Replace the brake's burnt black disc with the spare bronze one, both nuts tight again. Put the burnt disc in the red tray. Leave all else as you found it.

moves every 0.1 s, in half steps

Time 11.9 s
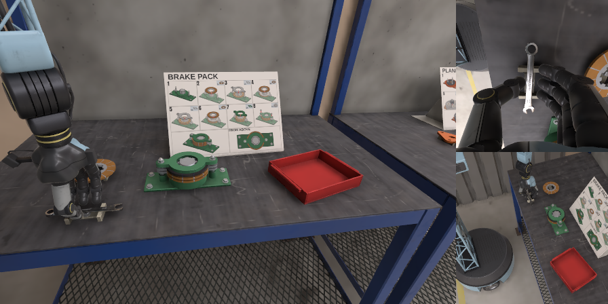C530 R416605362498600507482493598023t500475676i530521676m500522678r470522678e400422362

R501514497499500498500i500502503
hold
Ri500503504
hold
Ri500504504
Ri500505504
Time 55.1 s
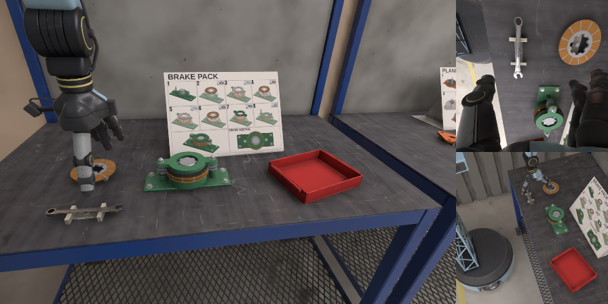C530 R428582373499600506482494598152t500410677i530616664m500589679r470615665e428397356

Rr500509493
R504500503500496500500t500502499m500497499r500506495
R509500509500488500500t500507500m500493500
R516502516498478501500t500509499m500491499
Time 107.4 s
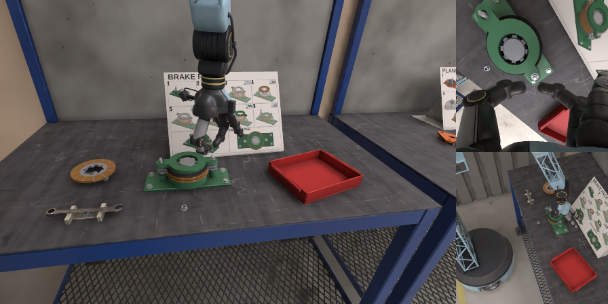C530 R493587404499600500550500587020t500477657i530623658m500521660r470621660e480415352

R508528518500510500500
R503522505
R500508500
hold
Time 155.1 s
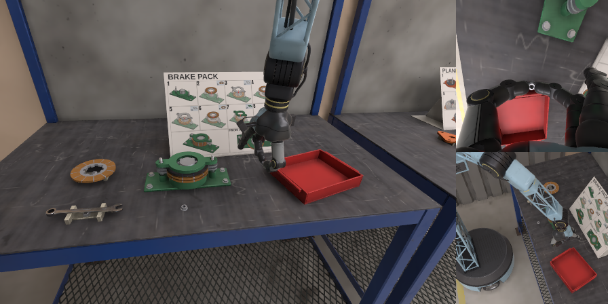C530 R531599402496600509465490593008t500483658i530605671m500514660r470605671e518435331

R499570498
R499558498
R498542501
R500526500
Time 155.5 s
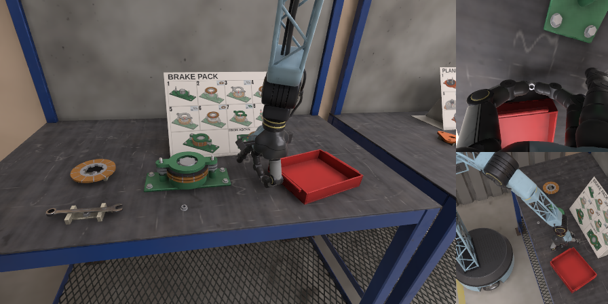C530 R532610402496600509465490593008t500483658i530607670m500514660r470607670e519446332

R499518498r500500499
R502508499
R500504500
hold
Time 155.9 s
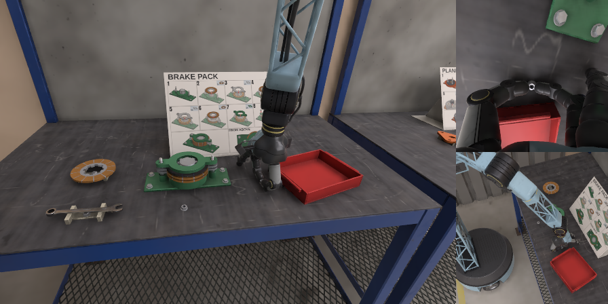C530 R532613402496600509465490593008t500483658i530607670m500514660r470607669e518448333

Rt500501499m500497499
Rt500501500m500499500
Rt500499500m500501500
R499500498501502502500
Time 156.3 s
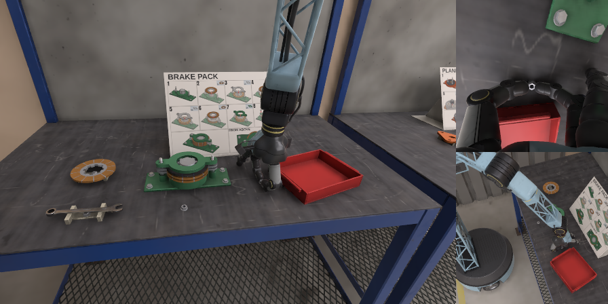C530 R532613402496600509465490593010t500482658i530607670m500516660r470607669e518448333

Rt500499500
R500500500500500500500t500498500m500501500
Rt500496500m500503500
R498500501t500492501i500506496m500507500r500505497
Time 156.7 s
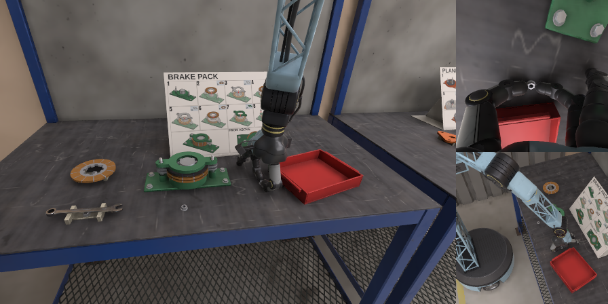C530 R531613402496599509465490593015t500480658i530607670m500518660r470607669e519448332

R499490498t500492501i500511492r500510494
R499468498t500493501i500513490r500513491
R500446500t500497500i500511492m500501500r500511492
R497432502t500501500i500507494r500507494
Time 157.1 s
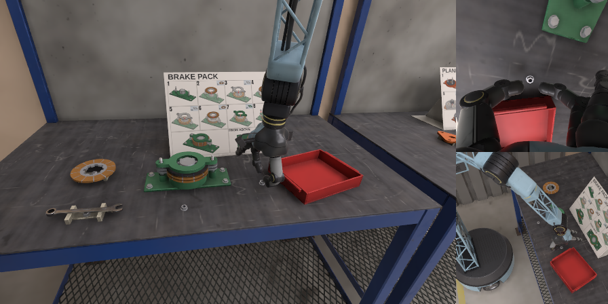C530 R531606402496599510465490593026t500473658i530622659m500523660r470621660e519443332

R483428498i500504497r500504496
R463426500t500502500
R443428500
R431430500r500501499
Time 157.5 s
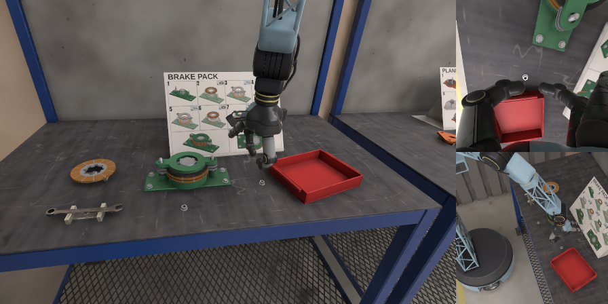C530 R523591401496599510465489593024t500475658i530625657m500523660r470624657e515428332

R436436500
R452450500r500501500
R468468500
R484486500
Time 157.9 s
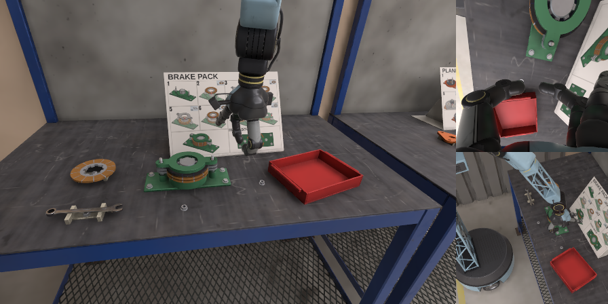C530 R514582401497599510465490593024t500475658i530625657m500523660r470626656e508416334

hold
hold
hold
Rt500498502i500499501m500502502r500499501
Rt500486513i500492507m500515512r500491507
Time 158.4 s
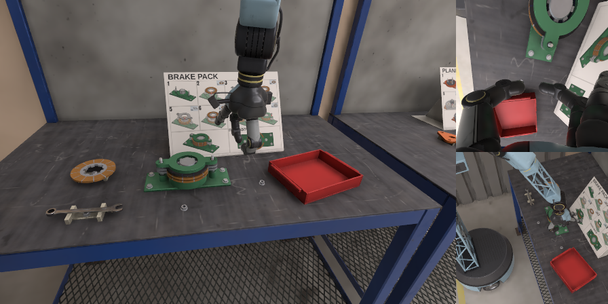C530 R514582401496599510465490593025t500475659i530624657m500523661r470625657e508416333

Rt500463520i500481514m500539519r500480514
Rt500443516i500472517m500551515r500472517
Rt500451507i500478513m500545506r500475514
Rt500470499i500484507
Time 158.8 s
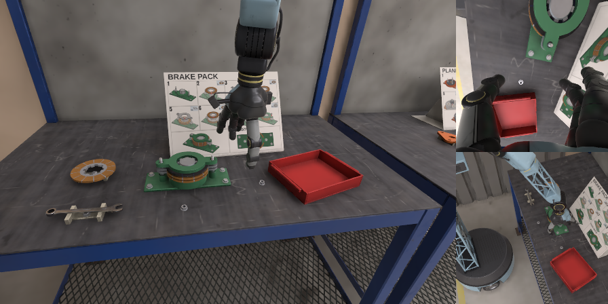C530 R514582401496599509465490593128t500423680i530598675m500575681r470598675e508416333

Rt500484496m500513498
Rm500508498
Rt500495498r500499500
R488500500500502500500t500500499i500497500m500498499r500497500
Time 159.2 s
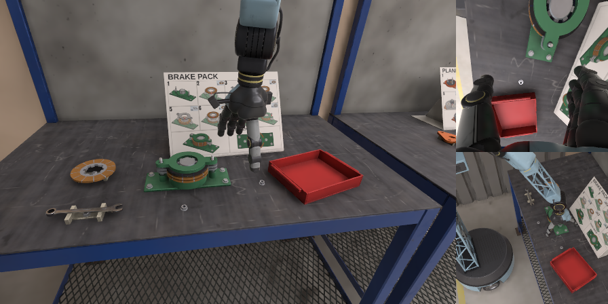C530 R514582401496599509465490593152t500409677i530590678m500589678r470590678e508416333

R465502499497504499500t500505500i500493501m500493500r500494500
R438504500495508498500t500509500i500491500m500490500r500491500
R418506500494510497500t500510500i500490500m500490500r500490500
R409508501494512497500t500509499i500490499m500490499r500490499
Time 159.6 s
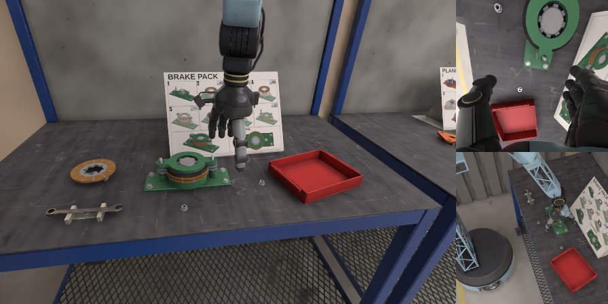C530 R504583401497600507470492595137t500417677i530580679m500578679r470580679e499413340

R405508498492512498500t500508499i500491499m500496499r500491499
R408506499492512498500t500507500i500496500m500497500r500497500
R408506499492512498500t500502500e424494540
R418510500495510498500t500498500i500497500m500496500r500498500
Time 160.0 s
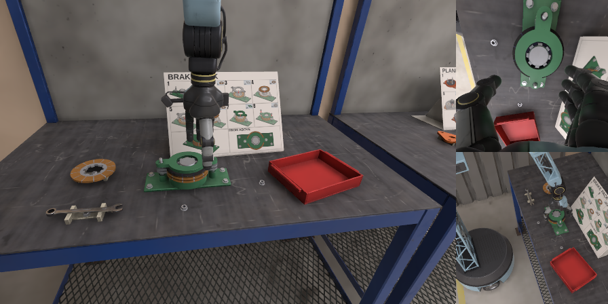C530 R485584401499600502478498598124t500425677i530572678m500572678r470573678e483411349

R440516499495506498500i500499500m500499500r500499500
R467516498497504499500t500502499i500499500m500499500r500498500
R488510500t500502500i500499500
R497502499t500504500i500498500m500498500r500498500
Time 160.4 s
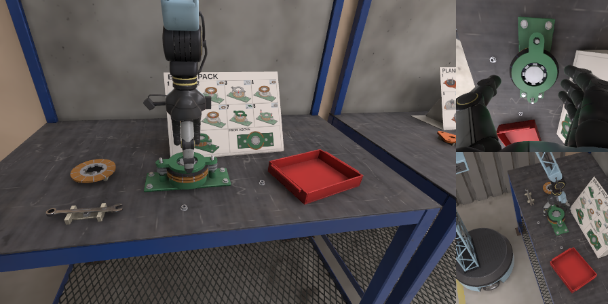C530 R476587401500600500482500598122t500425676i530570678m500570678r470571678e476413353

Rt500502500i500501500m500501500r500499500
Ri500501500m500501500
Rm500501500
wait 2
R500514504
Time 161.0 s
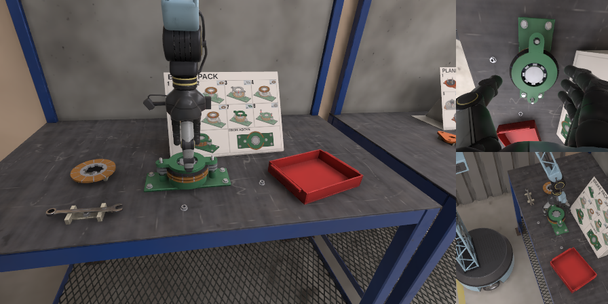C530 R476587401500600500482500598120t500427676i530570678m500571678r470571678e476413353

R499528507503500501500
R498534505
R499526503t500502500i500498500m500498500r500499500
R501514502t500505500i500495500m500495500r500495500
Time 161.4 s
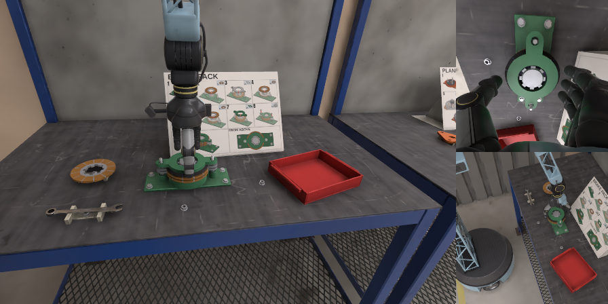C530 R476593402499600501482499598120t500427676i530570678m500570678r470570678e476418355

Rt500508500i500491500m500492500r500492500
Rt500510500i500490500m500490500r500490500
Rt500509500i500489500m500489500r500489500
Rt500507500i500489500m500497500r500489500
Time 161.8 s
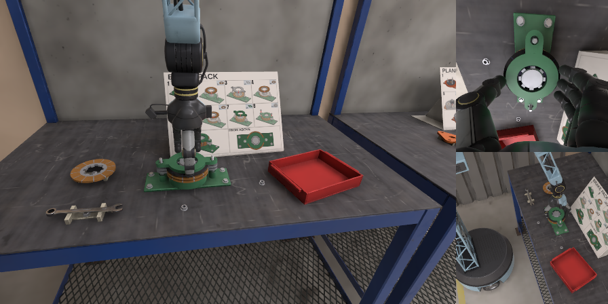C530 R477593402500600501482499598102t500436676i530559678m500562678r470560678e476418355

Rt500495500i500501500m500499500r500501500
Rt500498500i500502500m500497500r500503500
R499502498t500503500i500500501m500495500r500502500
R499506498i500498500r500499500
